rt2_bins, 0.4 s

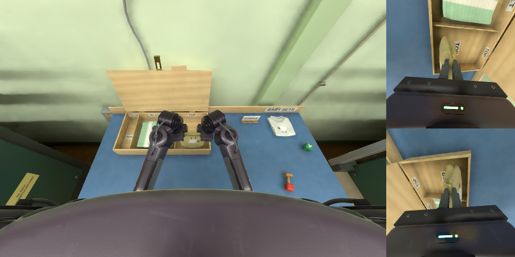R 468 -48 190, 26 16 -95, -97 5 -26, 7. L 469 56 189, 26 -17 -95, 97 4 26, 8. Base. Head 0 57. Camera 123 0 786, 54 0 -84, 0 -100 0

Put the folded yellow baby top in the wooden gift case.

0 145 127 121 128 128 128 245 145 128 121 128 128 128 238 128 128 128 128 128
